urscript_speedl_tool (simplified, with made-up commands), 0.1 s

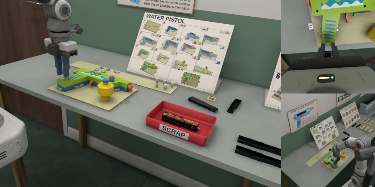R -264 329 801, 0 100 0, 88 0 -47, 22. Base. Camera 397, 3 44 90, 100 -8 0

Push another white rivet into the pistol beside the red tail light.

speedl(in_tool([0.133, 0.162, -0.043, 0.00, 0.00, 0.00]), a=5)
rq_move(205)
set_base([0.000, 0.000, 0.00])
